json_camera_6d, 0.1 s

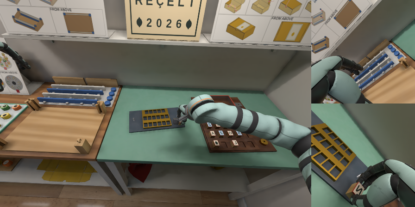R 117 76 568, -3 71 70, -9 -70 71, 19, tips 13 24 105, 20 56 105, 5 55 105. L -358 -70 314, -3 71 70, 13 70 -71, 81, tips 13 10 103, 18 -89 104, 3 -90 105. Base. Camera 509, 3 -71 -70
{"right": {"position": [0.117, 0.076, 0.568], "rotation": [-0.996, 0.044, -0.083, -0.090, -0.698, 0.710], "gripper": 0.019, "thumb": [0.013, 0.024, 0.105], "index": [0.020, 0.056, 0.105], "middle": [0.005, 0.055, 0.105]}, "left": {"position": [-0.358, -0.070, 0.314], "rotation": [0.991, -0.067, 0.118, 0.131, 0.696, -0.705], "gripper": 0.081, "thumb": [0.013, 0.010, 0.103], "index": [0.018, -0.089, 0.104], "middle": [0.003, -0.090, 0.105]}, "base": [0.000, 0.000, 0.000]}

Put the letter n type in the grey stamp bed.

{"right": {"position": [0.071, 0.060, 0.585], "rotation": [-0.995, 0.051, -0.089, -0.099, -0.703, 0.704], "gripper": 0.004, "thumb": [0.014, 0.040, 0.100], "index": [0.019, 0.048, 0.102], "middle": [0.005, 0.046, 0.101]}, "left": {"position": [-0.358, -0.070, 0.314], "rotation": [0.991, -0.067, 0.117, 0.131, 0.697, -0.705], "gripper": 0.081, "thumb": [0.013, 0.010, 0.103], "index": [0.018, -0.089, 0.104], "middle": [0.003, -0.090, 0.105]}, "base": [0.000, 0.000, 0.000]}
